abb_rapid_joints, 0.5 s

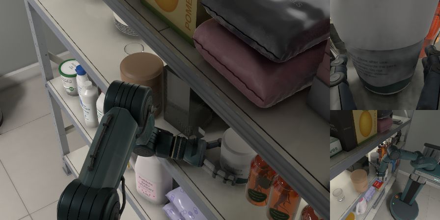R joints 51 0 66 100 -96 81 -104, 198 -518 41, -67 -73 -14, -73 68 0, 106, tips 0 -63 122, 10 62 123, -10 62 123. Torso joints 951. Camera -379 59 1034, 59 -38 -71, -55 -84 0
MoveAbsJ [50.6,-0.1,65.8,100.3,-95.5,80.5,-104.0], vmax, fine, tool0;
g_MoveTo 105.9;
Set_thumb [0.0,-63.4,122.3];
Set_index [9.7,62.4,123.3];
Set_middle [-9.7,62.4,123.3];
Set_torso [951.3];

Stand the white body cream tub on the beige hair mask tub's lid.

MoveAbsJ [52.1,0.4,66.1,99.8,-97.5,80.0,-104.1], vmax, fine, tool0;
Set_thumb [0.0,-61.4,122.3];
Set_index [9.7,60.4,123.3];
Set_middle [-9.7,60.4,123.3];
